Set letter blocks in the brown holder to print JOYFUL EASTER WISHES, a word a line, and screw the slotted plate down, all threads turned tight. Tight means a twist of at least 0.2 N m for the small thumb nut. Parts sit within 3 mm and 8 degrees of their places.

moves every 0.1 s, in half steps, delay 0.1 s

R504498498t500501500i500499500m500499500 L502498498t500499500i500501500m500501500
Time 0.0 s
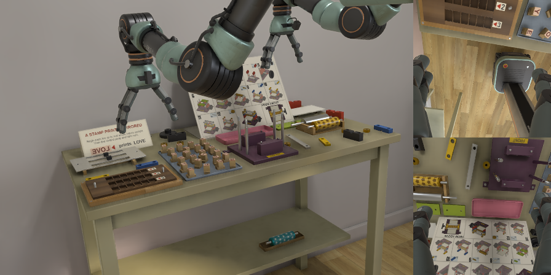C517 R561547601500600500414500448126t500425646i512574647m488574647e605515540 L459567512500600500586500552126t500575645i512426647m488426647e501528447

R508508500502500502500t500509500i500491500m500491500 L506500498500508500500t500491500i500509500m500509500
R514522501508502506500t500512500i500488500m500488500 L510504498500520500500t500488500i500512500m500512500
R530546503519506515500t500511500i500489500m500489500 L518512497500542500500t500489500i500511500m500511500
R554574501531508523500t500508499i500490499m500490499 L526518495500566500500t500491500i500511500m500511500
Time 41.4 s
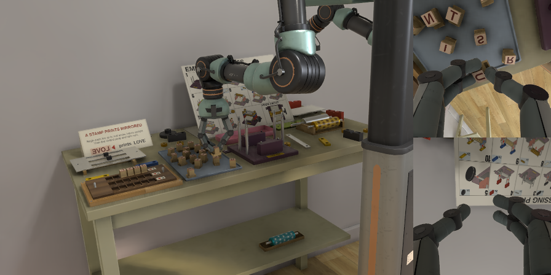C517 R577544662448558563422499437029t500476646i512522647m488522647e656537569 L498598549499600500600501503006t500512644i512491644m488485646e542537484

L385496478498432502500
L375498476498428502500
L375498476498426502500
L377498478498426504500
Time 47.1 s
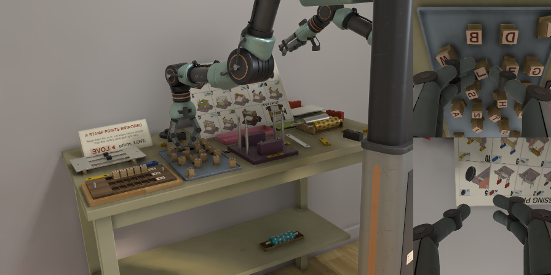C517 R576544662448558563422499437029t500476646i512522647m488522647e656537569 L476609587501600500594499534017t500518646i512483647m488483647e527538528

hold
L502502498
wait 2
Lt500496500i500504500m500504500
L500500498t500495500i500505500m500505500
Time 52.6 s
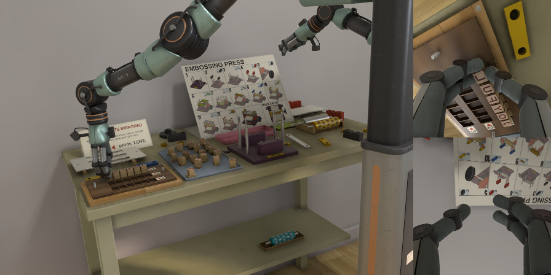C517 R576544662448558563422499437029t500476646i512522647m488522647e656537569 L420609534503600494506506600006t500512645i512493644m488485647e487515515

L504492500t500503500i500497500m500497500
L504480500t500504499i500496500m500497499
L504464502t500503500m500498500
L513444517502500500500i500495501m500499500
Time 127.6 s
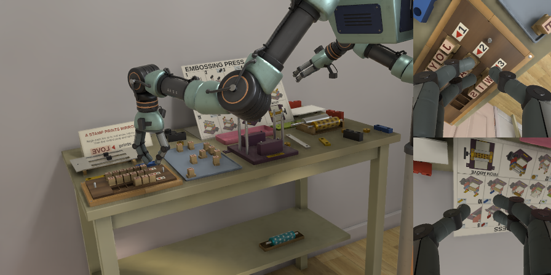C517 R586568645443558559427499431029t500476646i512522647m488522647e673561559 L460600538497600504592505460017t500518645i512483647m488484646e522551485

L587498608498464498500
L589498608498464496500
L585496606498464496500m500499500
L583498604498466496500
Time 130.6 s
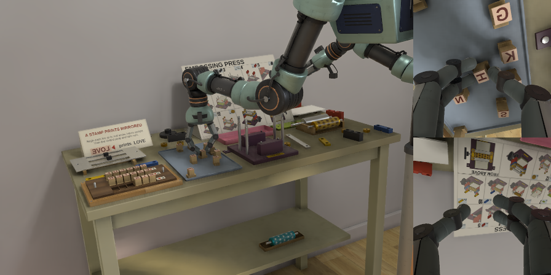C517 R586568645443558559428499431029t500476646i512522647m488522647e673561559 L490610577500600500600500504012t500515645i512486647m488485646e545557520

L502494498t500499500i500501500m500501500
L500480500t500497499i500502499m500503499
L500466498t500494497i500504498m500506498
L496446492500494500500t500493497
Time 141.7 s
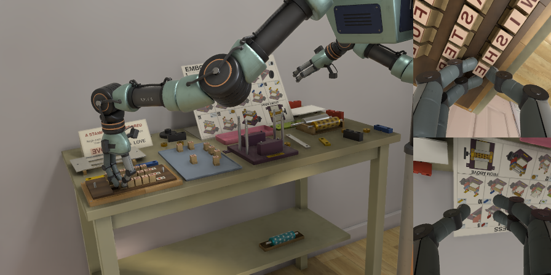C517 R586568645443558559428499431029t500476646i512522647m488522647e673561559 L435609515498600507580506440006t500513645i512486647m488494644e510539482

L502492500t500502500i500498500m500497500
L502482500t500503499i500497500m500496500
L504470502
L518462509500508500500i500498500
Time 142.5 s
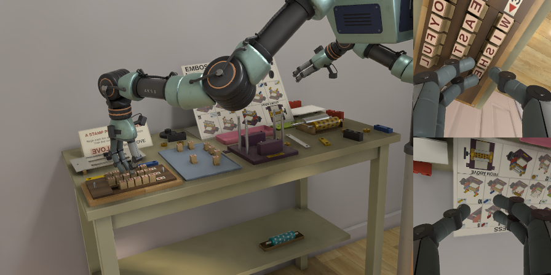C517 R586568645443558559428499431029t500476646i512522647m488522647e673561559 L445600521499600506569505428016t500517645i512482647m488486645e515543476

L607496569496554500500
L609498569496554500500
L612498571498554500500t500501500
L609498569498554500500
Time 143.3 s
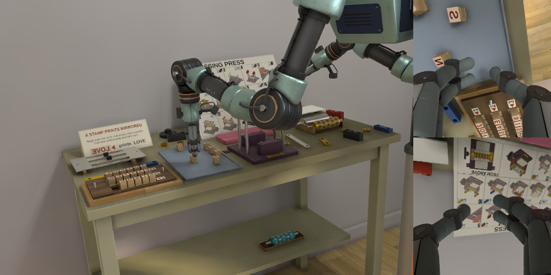C517 R586568645443558559427499431029t500476646i512522647m488522647e673561559 L491600550501600501496501400018t500518645i512482647m488484646e546562496

L560518537498530500500
L535524518500516500500
L512522505500506500500
L502514500500502500500
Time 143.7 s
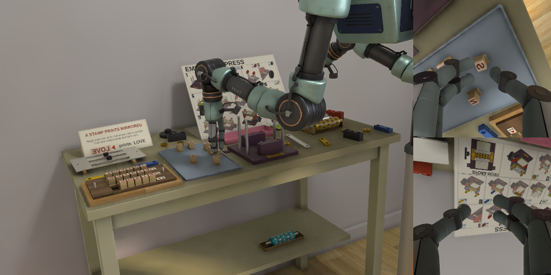C517 R586568645443558559428499431029t500476646i512522647m488522647e673561559 L502604557500600500477500403018t500518645i512482647m488483646e556564502

hold
hold
L502498498
hold
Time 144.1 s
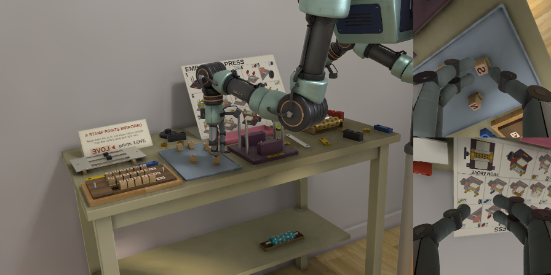C517 R586568645443558559428499431029t500476646i512522647m488522647e673561559 L502605558500600500477500403018t500518645i512482647m488483646e556564502

hold
hold
L500498496
hold
hold
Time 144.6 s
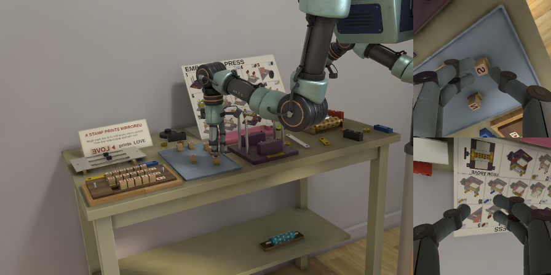C517 R586568645443558559428499431029t500476646i512522647m488522647e673561559 L502605557500600500477500403018t500518645i512482647m488483646e556564502

hold
L502510502
L502522502500502502500
L502522500
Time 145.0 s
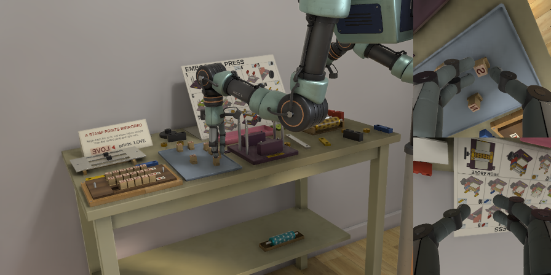C517 R586568645443558559428499431029t500476646i512522647m488522647e673561559 L502608557500600500476500403018t500518645i512482647m488483646e557564502

L500516500
hold
L502502500
hold
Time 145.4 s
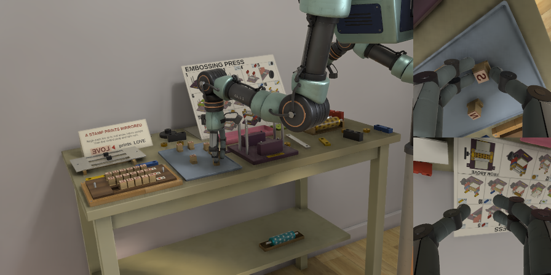C517 R586568645443558559428499431029t500476646i512522647m488522647e673561559 L502611558500600500476500403018t500518645i512482647m488483646e557564502

L502498498
Lt500496500i500505499m500503500
Li500506499m500504500
L500500498t500496501i500506500
Lt500496500i500504500m500504500
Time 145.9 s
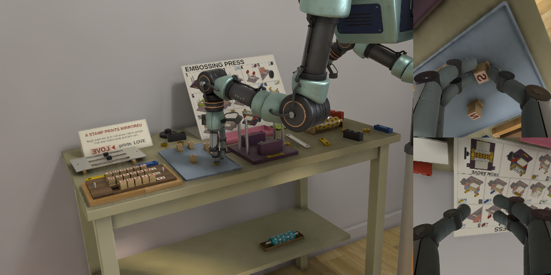C517 R586568645443558559428499431029t500476646i512522647m488522647e673561559 L502611558500600500476500403012t500515645i512487646m488485646e557564502

L502494500t500499500i500499500m500501500
L502482500t500496498i500501499m500502499
L500468498500498500500t500494497i500503498m500505498
L496448496500494500500t500492496i500505498m500506497
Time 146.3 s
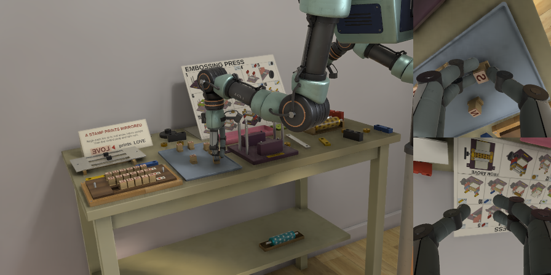C517 R586568645443558559428499431029t500476646i512522647m488522647e673561559 L502606557500600500477500403008t500513645i512489645m488485646e557564502

L490436492502486500500t500493497i500505498m500508497
L475450481502464500500
L457472472502442500500
L440488463502422500500t500495498i500501500
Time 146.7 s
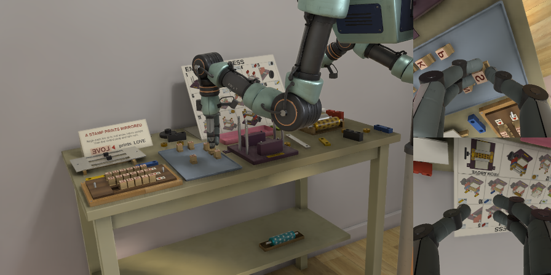C517 R586568645443558559428499431029t500476646i512522647m488522647e673561559 L496597554499600501502501400005t500512644i512493644m488485646e548563498

L432496457502408500500
L428498453502402502500
L428498455502402502500
L428498455502400502500
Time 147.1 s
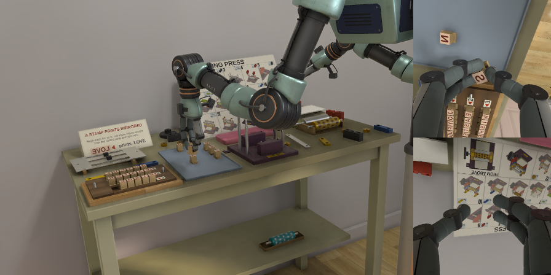C517 R586568645443558559428499431029t500476646i512522647m488522647e673561559 L480597545498600501566502425005t500512644i512494644m488485646e534558488

L428498455500400502500
L430498455500402502500
L428498455500400504500
L428496455500400504500
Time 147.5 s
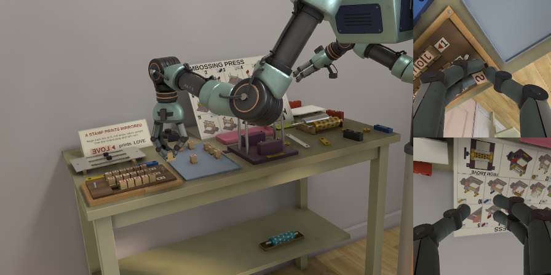C517 R586568645443558559428499431029t500476646i512522647m488522647e673561559 L464597535496600499599504491005t500512644i512494644m488485646e524551482

L430498455498402504500
L428498453498400504500
L430498457498402502500
L428496457498400502500
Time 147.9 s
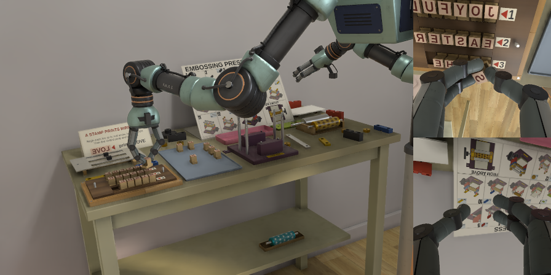C517 R586568645443558559428499431029t500476646i512522647m488522647e673561559 L448597526497600495580505560005t500512644i512494644m488485646e515545483

L428496455496402502500
L430502457496406502500
L440508463498418502500
L459514474498440502500
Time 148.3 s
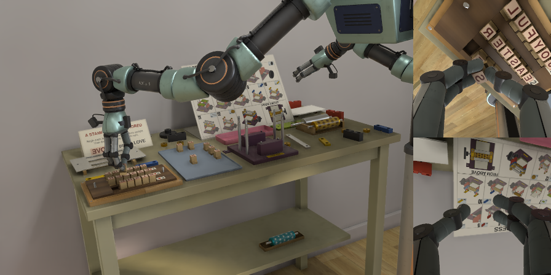C517 R586568645443558559428499431029t500476646i512522647m488522647e673561559 L433598517501600493523507597005t500512644i512494644m488485646e505535490

L475516483498462502500
L492512492498482502500
L500502498
hold
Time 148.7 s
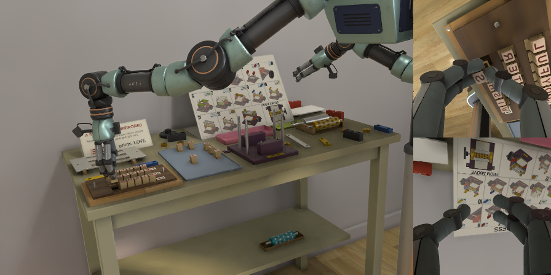C517 R586568645443558559428499431029t500476646i512522647m488522647e673561559 L429601514502600492505508600005t500512644i512494644m488485646e503532494

Lt500496499m500509497
hold
hold
L504496502
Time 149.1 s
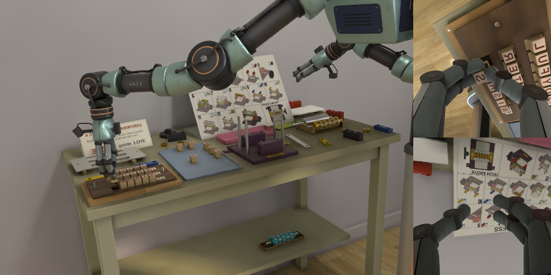C517 R586568645443558559428499431029t500476646i512522647m488522647e673561559 L429601514502600492506508600006t500513645i512494644m488486646e503532494

L506496502
hold
hold
hold
L502508500504500498500
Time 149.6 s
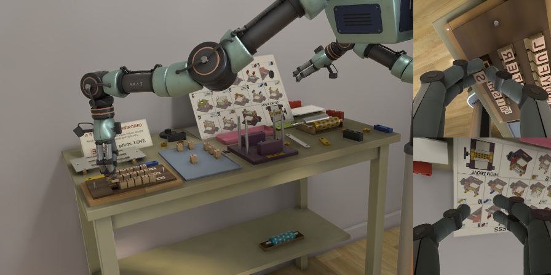C517 R586568645443558559428499431029t500476646i512522647m488522647e673561559 L429601515502600492506508599006t500513645i512494644m488486646e503532493

L502518498506498498500
L502522500
L502520500502500500500
L502516502
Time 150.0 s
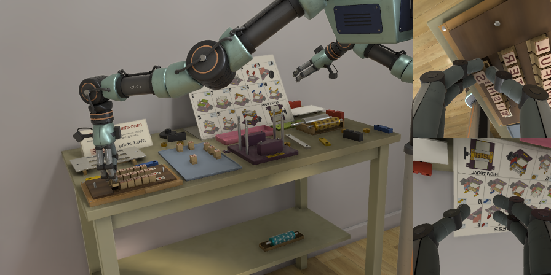C517 R586568645443558559428499431029t500476646i512522647m488522647e673561559 L429605514503600495505505600006t500513645i512494644m488486646e502531495

L502512500
L504510500
L504510500
hold
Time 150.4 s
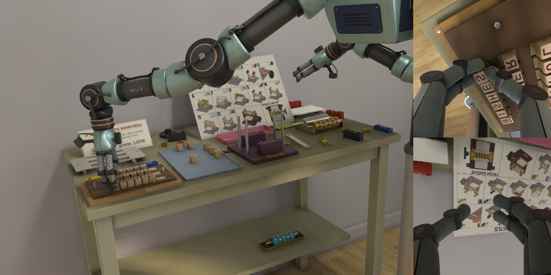C517 R586568645443558559428499431029t500476646i512522647m488522647e673561559 L429608515503600495505505600006t500513645i512494644m488486646e502530497

hold
hold
Lt500497499m500505499
L502496498t500499500m500501500
L502494498t500502500i500498500m500498500
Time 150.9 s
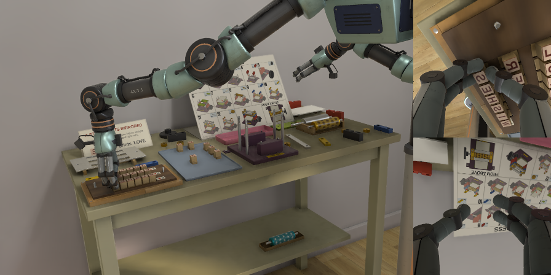C517 R586568645443558559428499431029t500476646i512522647m488522647e673561559 L429609515503600495505505600006t500513645i512494644m488486647e502530497

L502492500t500503500i500497500m500497500
L504486500t500503499i500496500
L504478500t500502500m500498500
L504470500t500502500i500495501m500500499
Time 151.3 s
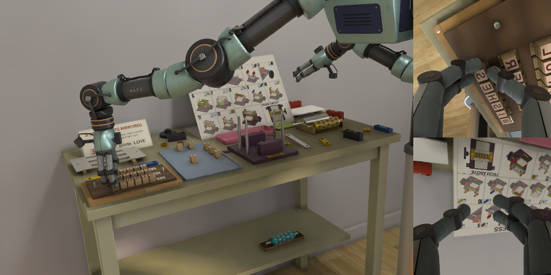C517 R586568645443558559428499431029t500476646i512522647m488522647e673561559 L429606515503600495505505600012t500516645i512490644m488483647e502531496

L504468500t500502501i500494502m500501500
L502480500i500494502m500501500
L502492500m500500501
Lt500501500
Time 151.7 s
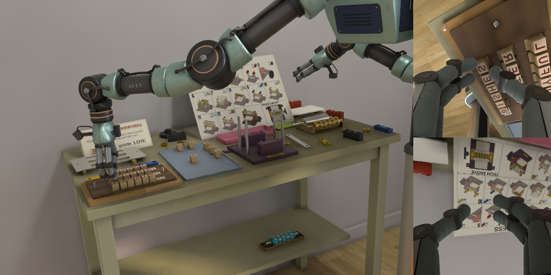C517 R586568645443558559428499431029t500476646i512522647m488522647e673561559 L429603514503600495505505600017t500518646i512484646m488483647e502532494

hold
L504494500500502500500t500504500i500495501m500496500
L508484502500510500500t500512500i500487501m500488500
L510472502500522502500t500520500i500479501m500480500
L516464505502544502500t500525500i500474500m500474500
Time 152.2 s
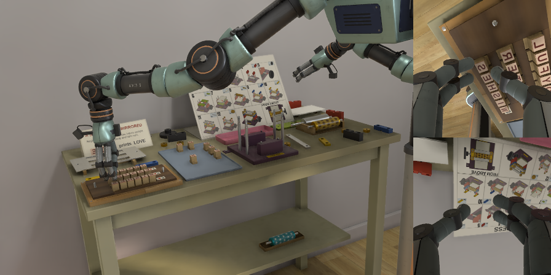C517 R586568645443558559428499431029t500476646i512522647m488522647e673561559 L430600515502600495513505599037t500528646i512474647m488474647e503533492

L524460509502564500500t500527500i500472500m500472500
L531472511502578500500t500526499i500471499m500471499
L533488512504588500500t500529499i500474499m500474499
L533496512504590498500t500523500i500481500m500481500
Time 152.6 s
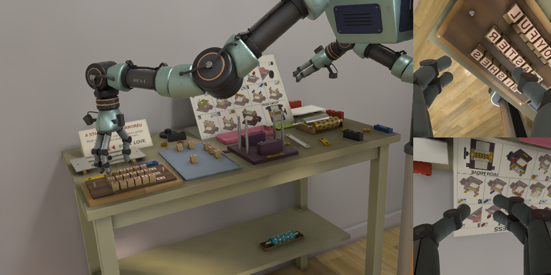C517 R586568645443558559428499431029t500476646i512522647m488522647e673561559 L435595517500600496557504582094t500556646i512444648m488445647e507537485

L533498512504590498500t500516500i500488500m500488500
L533498512504592498500t500506500i500492500m500492500
L533498510504592498500
L531498511502584498500
